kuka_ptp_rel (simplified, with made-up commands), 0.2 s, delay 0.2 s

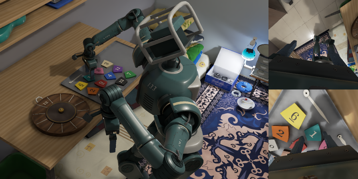R joints 33 96 -64 97 -89 59 -13, 309 -548 42, 0 0 -100, 27 -96 0, 64. L joints 122 63 -85 118 -59 111 -118, 329 259 387, 0 0 -100, 0 -100 0, 110. Torso joints 375. Base. Camera 495 1154 1412, -20 -73 -65, -98 21 6

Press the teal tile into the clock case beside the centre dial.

R: PTP_REL {A1 -0.33, A2 -0.58, A3 -0.24, A4 -0.48, A5 -0.32, A6 -0.55, A7 0.07}
